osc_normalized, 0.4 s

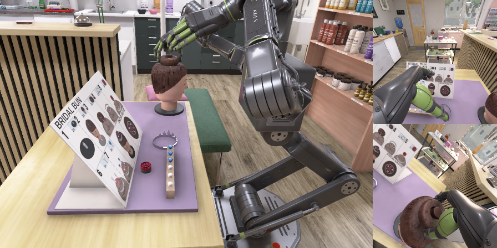R 409 -207 1000, 0 -1 -100, 99 10 0, 78, tips 15 2 124, 24 95 126, 6 96 125, -10 42 56, -22 42 51. L 357 148 1140, 30 -53 -80, -92 -37 -10, 96, tips 15 12 123, 21 -106 124, 4 -106 125, -13 -107 122, -28 -104 102. Base. Camera 415 928 1285, -7 -88 -47, -100 6 3

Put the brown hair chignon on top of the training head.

[-0.004, -0.001, -0.003, 0.000, 0.000, 0.000, -0.71, -0.010, -0.140, 0.003, 0.007, 0.089, -0.005, -0.001, 0.074, -0.001, 0.000, 0.000, 0.000, 0.000, 0.000, 0.000, 0.000, 0.000, 0.000, 0.000, 0.000, 0.000, -1.00, 0.000, 0.000, 0.000, 0.000, 0.000, 0.000, 0.000, 0.000, 0.000, 0.000, 0.000, 0.000, 0.000, 0.000, 0.000, 0.000, 0.000, 0.000]
